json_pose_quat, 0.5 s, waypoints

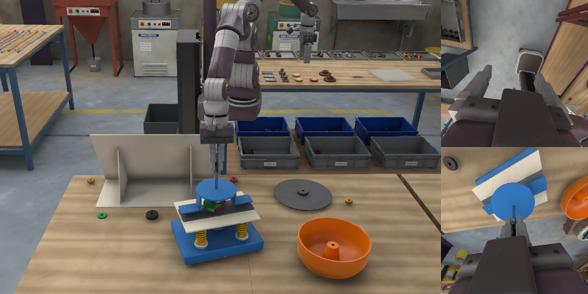R -53 -636 270, 1 -16 -99, 100 2 1, 12. L 399 300 333, 0 0 -100, 0 -100 0, 94. Base. Camera -105 -1801 914, 5 89 -45, 100 -4 2
{"right": {"position": [-0.053, -0.636, 0.270], "rotation": [0.061, 0.699, 0.711, -0.052], "gripper": 0.012}, "left": {"position": [0.399, 0.300, 0.333], "rotation": [0.001, -1.000, 0.000, 0.000], "gripper": 0.094}, "base": [0.000, 0.000, 0.000]}

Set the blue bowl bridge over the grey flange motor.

{"right": {"position": [-0.052, -0.635, 0.256], "gripper": 0.000}, "left": {"position": [0.399, 0.301, 0.333]}}
